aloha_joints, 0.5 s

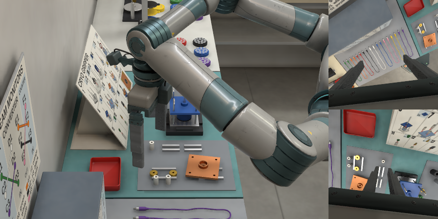R joints 108 0 -105 75 -68 81 48, 626 96 948, 0 0 -100, 38 -92 0, 29. L joints 162 64 -134 87 -65 116 -163, 452 561 1211, 0 0 -100, 0 -100 0, 128. Torso joints 609. Base. Camera 105 1450 1979, 27 -77 -58, -94 -34 1
[2.835, 1.123, -2.334, 1.517, -1.126, 2.018, -2.844, 1.00, 1.887, 0.007, -1.835, 1.303, -1.194, 1.415, 0.833, 0.22, 0.609, 0.000, 0.000, 0.000]

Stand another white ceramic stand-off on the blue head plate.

[2.836, 1.124, -2.334, 1.517, -1.126, 2.019, -2.845, 1.00, 1.751, -0.002, -1.912, 1.331, -1.307, 1.281, 0.876, 0.22, 0.609, 0.000, 0.000, 0.000]
